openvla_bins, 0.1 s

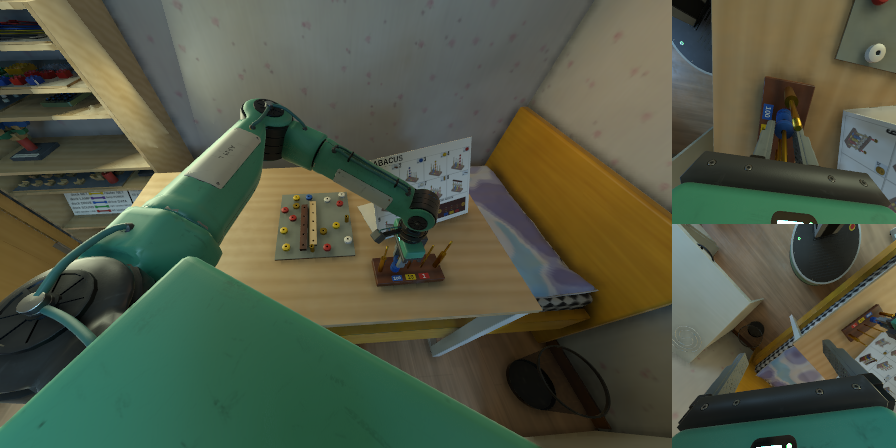R 517 106 165, 0 63 78, -89 -35 28, 110. L 183 100 651, -1 63 78, -9 -78 62, 27. Base. Head 27 51. Camera 659, 0 -63 -78

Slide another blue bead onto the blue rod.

128 128 128 128 128 128 255 128 130 131 128 128 128 0 128 128 128 128 128
